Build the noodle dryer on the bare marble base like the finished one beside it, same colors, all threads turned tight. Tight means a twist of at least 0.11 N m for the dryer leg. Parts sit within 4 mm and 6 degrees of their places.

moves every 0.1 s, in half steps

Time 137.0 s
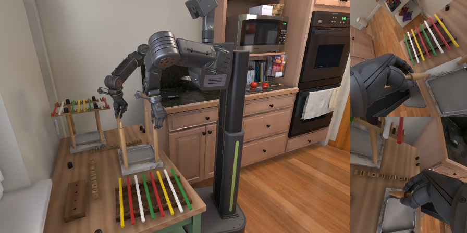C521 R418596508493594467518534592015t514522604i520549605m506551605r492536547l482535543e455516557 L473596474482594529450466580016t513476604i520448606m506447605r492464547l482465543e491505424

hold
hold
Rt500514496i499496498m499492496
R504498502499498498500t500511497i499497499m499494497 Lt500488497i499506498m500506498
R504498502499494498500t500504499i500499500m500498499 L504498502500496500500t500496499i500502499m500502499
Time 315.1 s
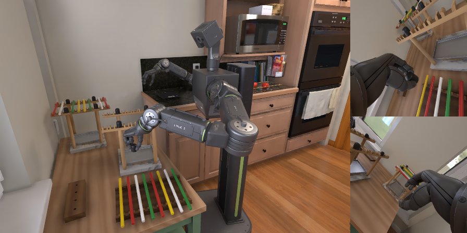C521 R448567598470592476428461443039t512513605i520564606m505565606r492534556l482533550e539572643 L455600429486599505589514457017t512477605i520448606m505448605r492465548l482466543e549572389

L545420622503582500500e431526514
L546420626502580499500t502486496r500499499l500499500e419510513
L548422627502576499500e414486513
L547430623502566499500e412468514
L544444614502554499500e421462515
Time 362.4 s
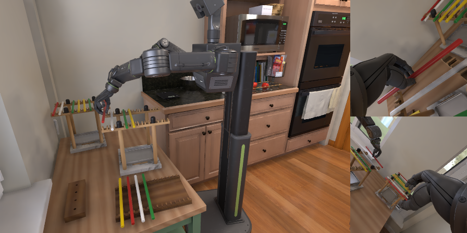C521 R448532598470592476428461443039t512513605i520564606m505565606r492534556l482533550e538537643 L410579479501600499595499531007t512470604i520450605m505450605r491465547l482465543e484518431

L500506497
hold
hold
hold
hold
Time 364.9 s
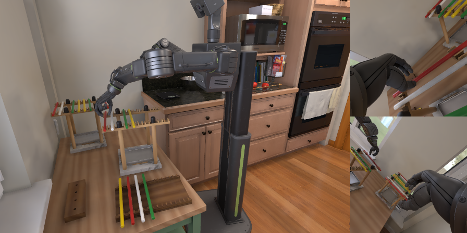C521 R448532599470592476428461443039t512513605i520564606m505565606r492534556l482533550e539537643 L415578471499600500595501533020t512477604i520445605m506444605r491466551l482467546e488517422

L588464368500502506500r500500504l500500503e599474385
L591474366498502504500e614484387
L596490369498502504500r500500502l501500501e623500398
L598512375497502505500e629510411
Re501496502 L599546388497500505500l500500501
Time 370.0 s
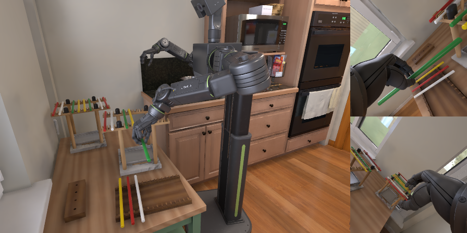C521 R448532598470592476428461443039t512513605i520564606m505565606r492534556l482533550e539536643 L467586420498600500595502530007t513471604i520452605m506452605r492466548l482466544e552522387

L480370588506500485500
L474396614506500485500
L469434639504500486500e360454527
L465466653504500486500e337434552
L468492661504500486500e330414578
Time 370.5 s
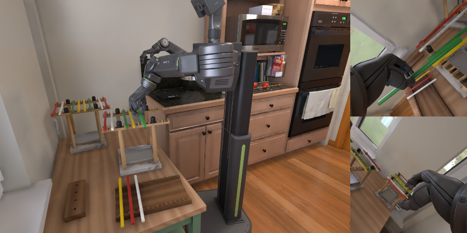C521 R448532598470592476428461443039t512513605i520564606m505565606r492534556l482533550e539536643 L461569444508600503595492530007t513471604i520452605m506452605r492466548l482466544e529513391

L474504661505500488500e338402606
L483510659504500489500e354406624
L487518658504500489500e368426638
L490530650504500492500e385464634
L492538636505500493500e406488627
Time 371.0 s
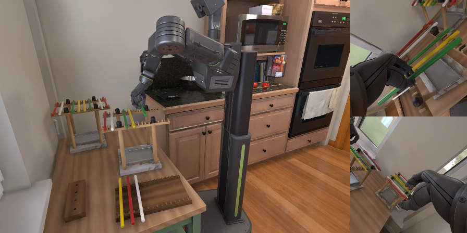C521 R448532598470592476428461443039t512513605i520564606m505565606r492534556l482533550e539536643 L456573482517598505594482530007t513471604i520452605m506452605r492466548l482466544e497496417

R503498497 L493544603e432498605
L497544565503500497500e454506576
L500532531
hold
hold
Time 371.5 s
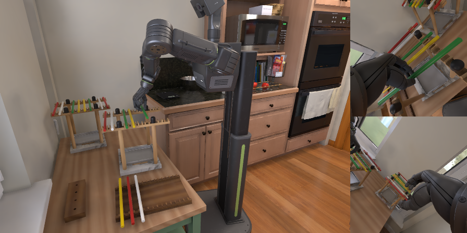C521 R448532598470592476428461443039t512513605i520564606m505565606r492534556l482533550e539536643 L456580494519598506593480530007t513471604i520452605m506452605r492466548l482466544e487496433

hold
hold
L502510499
L502522496
L503532495499500498500
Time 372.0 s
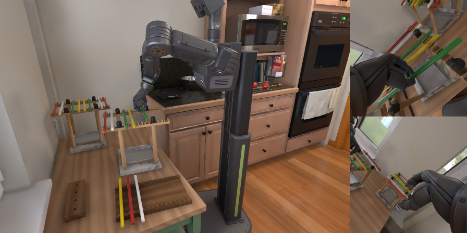C521 R448532598470592476428461443039t512513605i520564606m505565606r492534556l482533550e539536643 L456582494519598506593480530007t513471604i520452605m506452605r492466548l482466544e486497433

L503534495
L503532497
L503528497
L504518499
hold
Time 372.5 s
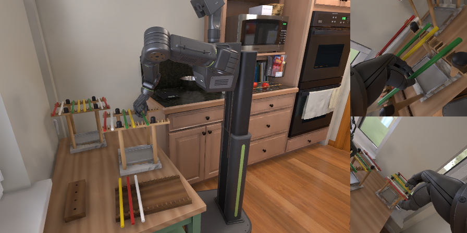C521 R448532598470592476428461443039t512513605i520564606m505565606r492534556l482533550e539536643 L456588493520598505593479530007t513471604i520452605m506452605r492466548l482466544e485502434

hold
hold
Lt501489496i499505498m499506497r500499500l500499499
L502498499t500496499i500502499m500502499l500499500
Lt500501500i500499500m500499500r500501500l500500501
L502494499t500501500i500499500r500501500l500501501
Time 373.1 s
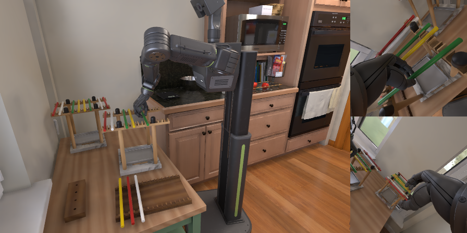C521 R448532598470592476428461443039t512513605i520564606m505565606r492534556l482533550e539536643 L456589493520598506593479530010t513473605i520451605m506451606r492466548l482466544e485502434

L503482497t500501500i500498500m500498500l500501500
L503464495500500503500t500502500i500497500m500497500
L501448476498500504500t500505500i500494500m500493500r500500501l500500501e522462479
L497442450498500507500t500504500m500495500r500501502l501501502e536458459
L493456411498500507500t500502500r500499504l501501504e553468429
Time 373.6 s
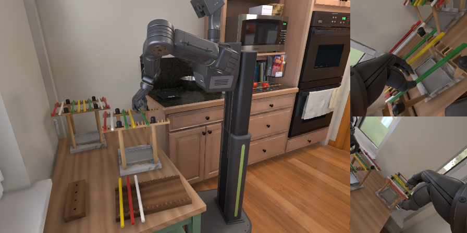C521 R448532598470592476428461443039t512513605i520564606m505565606r492534556l482533550e539536643 L455581490518598505593481530020t512477605i520445605m506445606r492466549l482466545e488497430

L489476376498500510500r500500504e567486406
L487492354496500511500r500501503l500500503e579510392
L489502347495500512500r500501502l500500502e591538381
L491512347494502515500r500500502e600566383
L498522349494502515500l500500501e611582390
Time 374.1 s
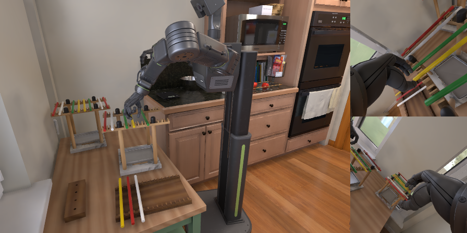C521 R448532598470592476428461443039t512513605i520564606m505565606r492534556l482533550e539536643 L452579457508600503595491530021t512478605i520444605m506444606r492467554l482467549e506500407

L509542356494500515500e614594409
L520560363494500515500r500500501e612588428
L529582373493500516500e604584446
Re500492500 L532594383493500516500e594570462
L534610398494500515500
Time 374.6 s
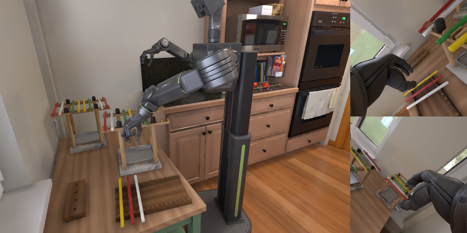C521 R448532598470592476428461443039t512513605i520564606m505565606r492534556l482533550e539536643 L455595429497600499595504529021t512477605i520444605m506444606r492467555l482467550e530519391

L532620410494500515500
L526630426496500514500
L522636439496500514500
L516636457498500513500
L514628473498502510500
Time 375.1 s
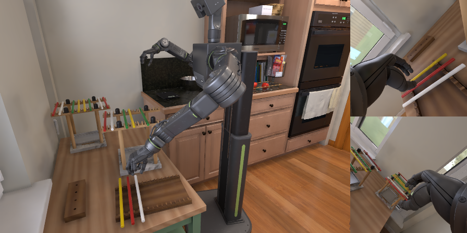C521 R448532598470592476428461443039t512513605i520564606m505565606r492534556l482533550e539536643 L460620414488599496595513529021t512477605i520444605m506444606r492467555l482467550e535531390

L508606488
L505578496
L501544502
hold
hold
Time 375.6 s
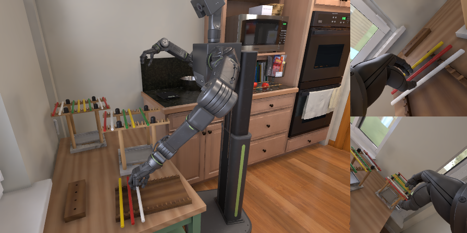C521 R448532598470592476428461443039t512513605i520564606m505565606r492534556l482533550e539536643 L461637412485599495595515528021t512477605i520444605m506444606r492467555l482467550e531540393

hold
L500512500
L499526498
L497540500
L497544500500500503500
L499544498
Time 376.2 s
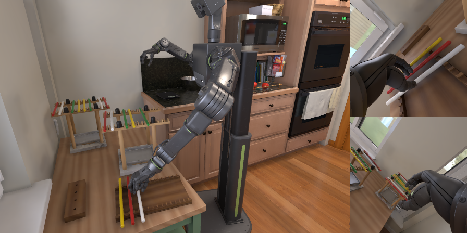C521 R448532598470592476428461443039t512513605i520564606m505565606r492534556l482533550e539536643 L460641412485599495595515528021t512477605i520444605m506444606r492467555l482467550e529545395

L500536500
L500522500
hold
hold
hold
L502500499t500497500i500503500m499504500
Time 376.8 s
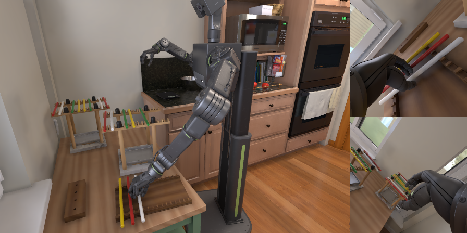C521 R448532598470592476428461443039t512513605i520564606m505565606r492534556l482533550e539536643 L460647412484599495594516528021t512477605i520444605m506444606r492467555l482467550e528548397

Lt500495500i500505500m499506500
L502502499t500495500i500505500m500506500
Lt500495500i500505500m500506500
Lt500495500i500505500m500506500
Lt500501500i500506500m500501499
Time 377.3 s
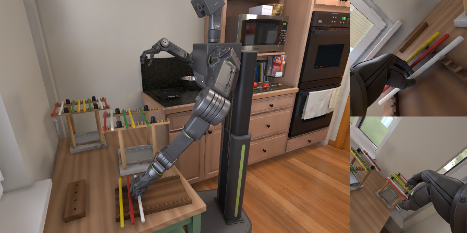C521 R448532598470592476428461443039t512513605i520564606m505565606r492534556l482533550e539536643 L459648412484599495594516528009t513472605i520450606m505451606r492467555l482467550e528549397

Lt500496499i499502499m500503498
L503496500t501489496i499503498m500505497r500499499l501500499
L503482500t502483494i498505497m499507497r500500497l501500498
L501460502t502483494i499506498m499508497e502470487
L500430500500498497500i499507498r500500498l500500498
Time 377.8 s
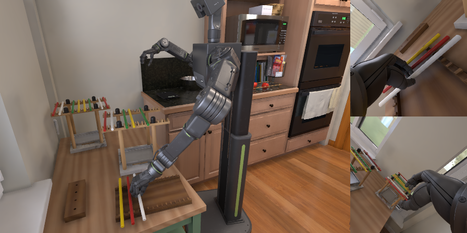C521 R448532598470592476428461443039t512513605i520564606m505565606r492534556l482533550e539536643 L460645412484599495594516528007t513471604i520451605m505452605r492467553l483467548e528547396

L500402500502498496500t501485495r500500498l500500498
L502374499502500493500r500500498
L502354499504500492500r500500498l501499498
L501342502504500492500e558418472
L501338502505500490500r500500498l500500498e560424478
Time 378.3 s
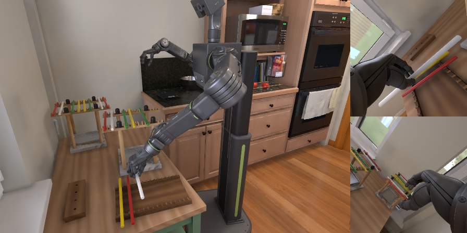C521 R448532598470592476428461443039t512513605i520564606m505565606r492534556l482533550e539536643 L459622412489599496595512529007t513471604i520451606m505452606r492467550l483467545e537530389

L500338503504500489500
L501340507505500488500
L504342526505500488500r499499499l500499499
L508350546505500488500
L510370580504502486500
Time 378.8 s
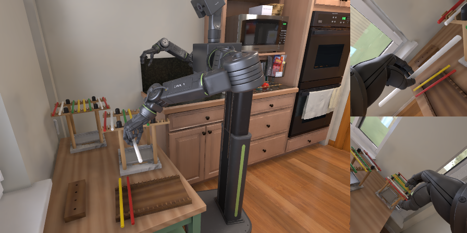C521 R448532598470592476428461443039t512513605i520564606m505565606r492534556l482533550e539536643 L460584416497600499595503530007t513471604i520451606m505452606r492466548l482466543e548520387

L515398611504502486500
L516432636504500486500r500499499l500499499e414458516
L519462649504500486500e390452528
L521486658504500486500e370442542
L521500661505500488500e357426566
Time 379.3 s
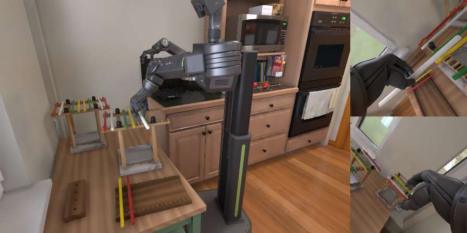C521 R448532598470592476428461443039t512513605i520564606m505565606r492534556l482533550e539536643 L464570444507600502595492530007t513471604i520451606m505452606r492465547l482465542e530511391

L522506662504500489500e349404594
L521508661504500489500e352396620
L522510659504500489500e363406642
L523512657505498490500e381424656
L522518649504498492500e399450656
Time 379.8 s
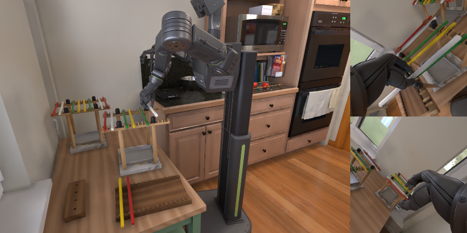C521 R448532598470592476428461443039t512513605i520564606m505565606r492534556l482533550e539536643 L468572479516599504594484530007t513471604i520451606m505452606r492465547l482465542e499492417

L520526635505500493500e420470649
L515538595e445488617
L510544552e464504575
L506534519
hold
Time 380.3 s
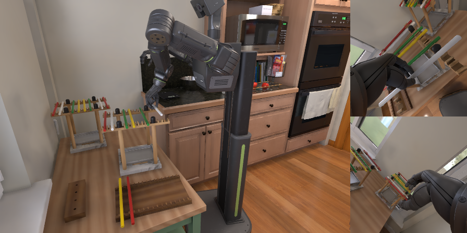C521 R448532599470592476428461443039t512513605i520564606m505565606r492534556l482533550e539536643 L471579498519598505593481530007t513471604i520451606m505452606r492465547l482465542e487488440

L503504500502500499500
hold
hold
L503510497500502500500
L505522493500504500500
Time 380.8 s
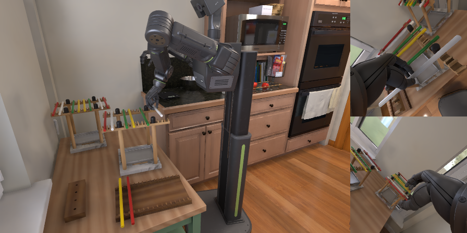C521 R448532598470592476428461443039t512513605i520564606m505565606r492534556l482533550e539536643 L471580498519598506593480529007t513471604i520451606m505452606r492465547l482465542e487489440

L504532492498506501500
L505534493
L503532497t500485495i498508497r500499500
L503528497500502500500
L503520497
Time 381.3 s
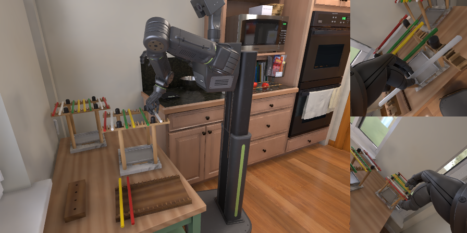C521 R448532598470592476428461443039t512513605i520564606m505565606r492534556l482533550e539536643 L471588497519598505594480527007t512471604i520452605m505452606r492464547l482465542e484494441

hold
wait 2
L502498499t500492498i500504499m500504499
Lt499500500i500501500m500501500
Lt500501500i500499500m500499500
L503496497t500501500i499498500m500498500
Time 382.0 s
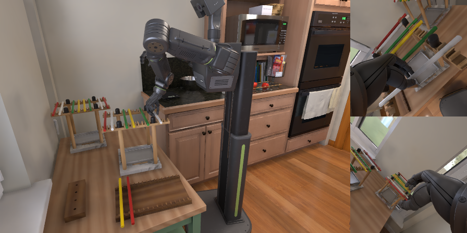C521 R448532598470592476428461443039t512513605i520564606m505565606r492534556l482533550e539536643 L471589497519598505594480526010t512474605i520451606m505452606r492464547l482465542e484495441

L503484497t500501500i500497500m500497500
L502464496t500502500i500497500m500497500e514468498
L500436487500500503500t500505500i500495500m500494500r500500502l500501503
L497418469498500504500t501503500m500495500r500501503
L489422431498498507500i500497500m500496500r500502506l500502505
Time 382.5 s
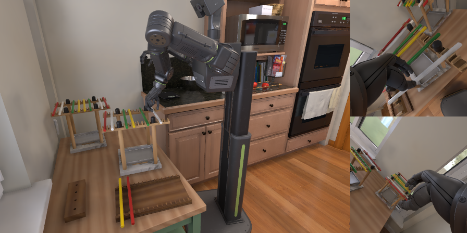C521 R448532598470592476428461443039t512513605i520564606m505565606r492534556l482533550e539536643 L471579495518598504595481527020t512477605i519445606m505445606r492465549l482466544e488488438

L480444393496498508500m500499499l500501502
L476478366498498510500r500500503l500500501
L474508355496500511500r500500502l501500501e579544370
L474528355496500514500r500500502l500500502e582580368
L472540356496500514500e592608370
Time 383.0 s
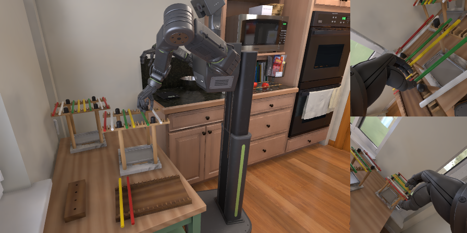C521 R448532598470592476428461443039t512513605i520564606m505565606r492534556l482533550e539536643 L465575469511599503596489527021t513477605i519444606m505444605r492466554l482467548e505490412

L473546357496498514500e602622385
L473550357494498515500l501500502e610626404
L475554356494498515500e613616426
L475560356494498515500e599588450
Re497502500 L476572363493498514500e576562469
